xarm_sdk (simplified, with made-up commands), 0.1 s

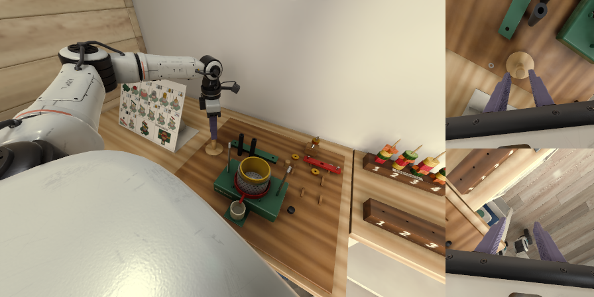R 490 -279 205, 0 0 -100, -50 -87 0, 60. L 468 469 112, 0 0 -100, -58 -81 0, 39. Base. Head 46 45. Camera 126 59 550, 49 51 -71, 72 -69 0
right.set_servo_cartesian([489.8, -279.5, 205.0, 179.9, -0.3, -29.8])
right.set_gripper_position(400)
left.set_servo_cartesian([467.8, 469.1, 112.1, 179.8, 0.0, -35.4])
left.set_gripper_position(258)
base.move(0.0, 0.0, 0.0)
head.move(46.1, 44.9)

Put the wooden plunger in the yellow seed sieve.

right.set_servo_cartesian([489.7, -279.2, 205.1, 179.8, -0.3, -29.8])
left.set_servo_cartesian([467.1, 468.4, 108.1, 179.8, 0.0, -35.4])
head.move(46.0, 44.8)
